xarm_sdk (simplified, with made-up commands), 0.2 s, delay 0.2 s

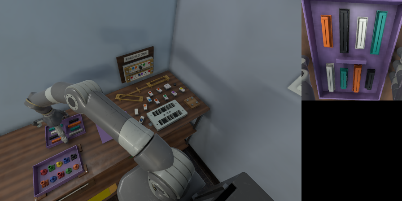R 691 348 33, -1 0 -100, 100 -9 -1, 152, tips 0 -102 171, 30 99 173, 0 99 173, -30 99 173. Base. Camera 5 115 843, 54 -36 -76, -55 -83 0
arm.set_servo_cartesian([690.5, 348.4, 32.7, -179.6, 0.3, 84.6])
arm.set_gripper_position(850)
arm.move_thumb(0.0, -101.5, 170.9)
arm.move_index(30.3, 99.5, 173.1)
arm.move_middle(0.0, 99.1, 173.2)
arm.move_ring(-30.3, 98.9, 173.3)
base.move(0.0, 0.0, 0.0)

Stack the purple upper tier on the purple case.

arm.set_servo_cartesian([690.2, 348.5, 22.6, -179.8, 0.2, 84.6])
arm.move_thumb(0.0, -101.4, 171.0)
arm.move_index(30.3, 98.7, 172.6)
arm.move_middle(0.0, 98.6, 172.6)
arm.move_ring(-30.3, 99.3, 172.5)
base.move(0.1, 0.0, 0.0)
